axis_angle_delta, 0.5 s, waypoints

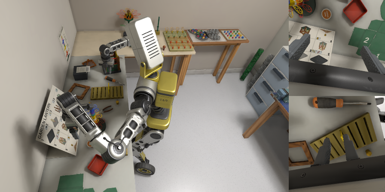R 415 -219 964, -1 1 -100, -100 -5 1, 28. L 335 396 1140, 0 0 -100, -33 94 0, 110. Base. Camera -47 785 1925, 9 -65 -76, -98 -20 5

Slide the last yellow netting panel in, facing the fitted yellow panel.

right position: -2.1 7.2 -5.2; rotation: -0.01 0.00 1.00 15.5
left position: 0.0 0.0 0.0
base: 0.0 0.0 0.0
